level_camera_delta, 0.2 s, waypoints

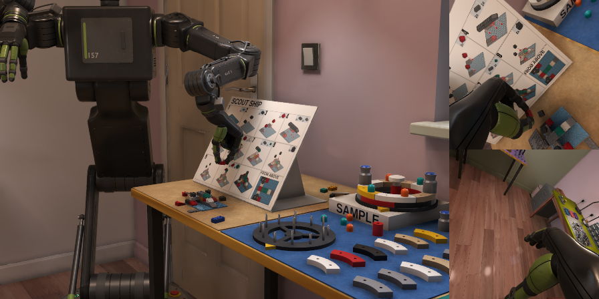R -532 63 1477, 0 100 0, 3 0 -100, 96, tips 15 -12 123, 21 106 124, 4 106 125, -13 107 122, -28 104 102. L -7 291 1513, -22 97 11, -90 -16 -42, 3, tips 16 -34 124, 15 -60 126, 7 -44 65, -10 -42 57, -22 -41 52. Base. Camera 416, 0 17 98, 100 1 0

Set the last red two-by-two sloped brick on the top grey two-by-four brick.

R500500500500500500500 L444561504515482490497t501490497i502511497m500500499r499500499l500500500 B500500500
